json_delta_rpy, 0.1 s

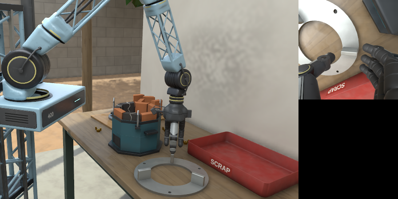R 564 228 82, 2 -11 -99, -9 99 -11, 66, tips 0 -46 175, 30 43 178, 0 43 178, -30 43 178. Base. Camera 679 -915 576, -19 95 -26, 98 21 5

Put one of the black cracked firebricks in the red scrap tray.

{"arm": {"position": {"x": -4.3, "y": 0.8, "z": 23.8}, "grip": 0.34, "thumb": {"thumb_x": 0.0, "thumb_y": 3.0, "thumb_z": 1.0}, "index": {"index_x": 0.0, "index_y": -4.2, "index_z": 0.0}, "middle": {"middle_x": 0.0, "middle_y": -3.2, "middle_z": 0.0}, "ring": {"ring_x": 0.0, "ring_y": -3.3, "ring_z": 0.0}}}
